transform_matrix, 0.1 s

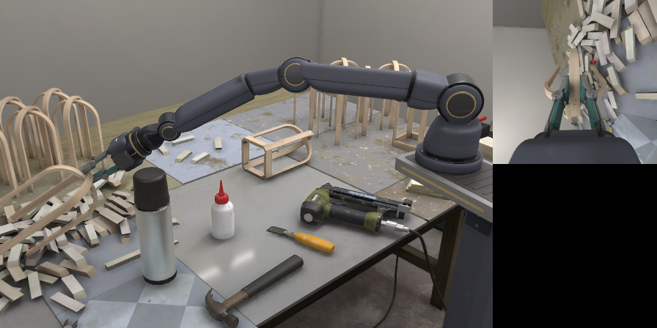R 551 656 209, 41 76 -51, -16 -49 -86, 17. Camera -546 820 736, 80 -42 -44, -47 -88 -1
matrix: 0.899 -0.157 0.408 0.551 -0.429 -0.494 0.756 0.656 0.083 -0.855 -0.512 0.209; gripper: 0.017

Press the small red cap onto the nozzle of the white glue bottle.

matrix: 0.899 -0.156 0.408 0.551 -0.429 -0.492 0.757 0.656 0.083 -0.856 -0.510 0.208; gripper: 0.000
